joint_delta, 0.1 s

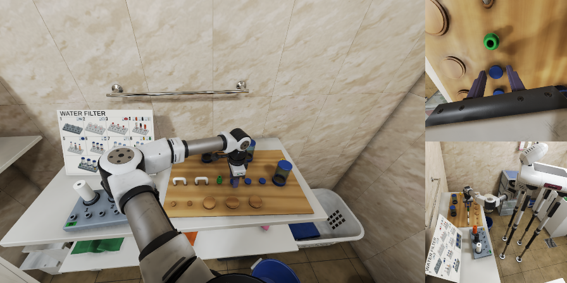R joints -66 96 99 109 87 80 19, 700 95 850, -1 0 -100, 88 47 -1, 44. Torso joints 625. Base. Head 20 39. Camera 250 29 1428, 73 27 -63, 34 -94 0

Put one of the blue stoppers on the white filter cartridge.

R499500500500500500500478 B500500500
